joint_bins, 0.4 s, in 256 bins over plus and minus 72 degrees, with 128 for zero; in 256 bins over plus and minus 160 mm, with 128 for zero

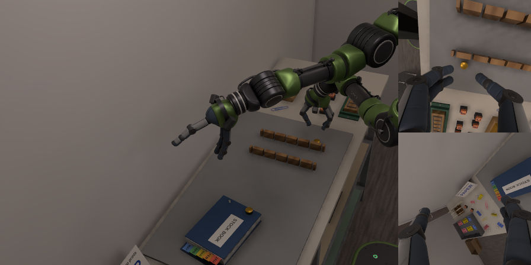R joints -56 59 35 -27 -18 -158, 609 483 430, 47 42 -78, -47 -62 -62, 126, tips 0 -75 145, 12 74 147, -12 74 146. L joints -48 12 80 -32 -70 -123, 454 -107 117, -3 1 -100, 100 8 -3, 40, tips 0 29 145, 12 -28 147, -12 -28 147. Torso joints 827. Base. Camera 97 1275 1243, 42 -65 -63, -88 -47 -10

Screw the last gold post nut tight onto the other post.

128 128 128 128 128 128 255 128 128 128 128 128 128 128 128 128 127 128 128 128 128 128 81 128 128 128 128 128 128 128 128 128 128 128 128 128
